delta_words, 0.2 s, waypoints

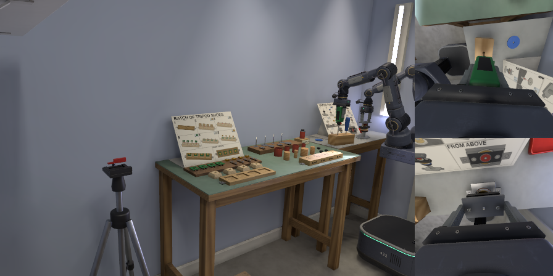R 1262 413 2430, 0 100 0, 83 0 56, 91. L 959 339 2206, -1 100 0, -40 0 92, 42. Base. Camera 548, 0 23 97, 100 -2 0

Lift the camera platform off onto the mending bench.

R up 5 tipaway 0 close 11 L up 1 tipaway 0 close 12 B500500500
